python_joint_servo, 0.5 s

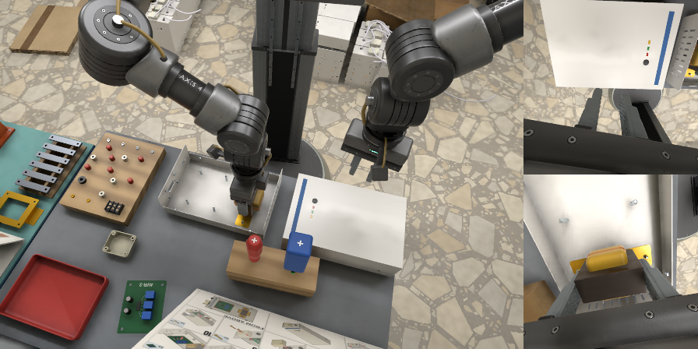R joints 80 0 -118 83 -62 -6 93, 471 -33 45, 0 -1 -100, -99 15 0, 76. L joints 107 25 -127 116 -57 1 -22, 459 206 193, 0 0 -100, -32 -95 0, 26. Torso joints 887. Base. Camera 844 47 794, -50 -6 -86, -13 99 0
right.servo_j([1.403, -0.002, -2.060, 1.451, -1.074, -0.109, 1.619])
right.gripper.move(0.076)
left.servo_j([1.860, 0.438, -2.219, 2.031, -0.992, 0.021, -0.391])
left.gripper.move(0.026)
torso.move(0.887)
base.move(0.000, 0.000, 0.000)

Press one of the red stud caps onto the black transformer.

right.servo_j([1.404, -0.001, -2.058, 1.455, -1.074, -0.111, 1.618])
right.gripper.move(0.090)
left.servo_j([1.862, 0.439, -2.218, 2.033, -0.992, 0.021, -0.389])
